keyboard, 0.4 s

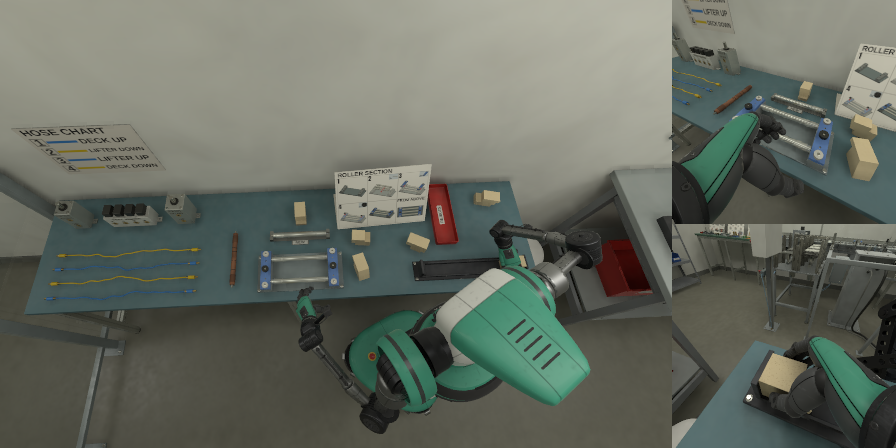R 807 1455 472, 54 84 5, 9 0 -100, 44, tips 15 18 124, 21 77 125, 4 77 125, -13 77 122, -28 76 109. L -55 1320 284, 43 79 44, 72 -1 -70, 76, tips 15 -1 125, 21 -92 126, 4 -93 125, -12 -93 122, -28 -94 107. Base. Camera 1511, 1 91 41, 100 -1 0

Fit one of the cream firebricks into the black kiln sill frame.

R> a1 z3 thumb -1 -32 9 index -1 18 3 middle -1 9 2 ring 0 7 1 little 0 4 0
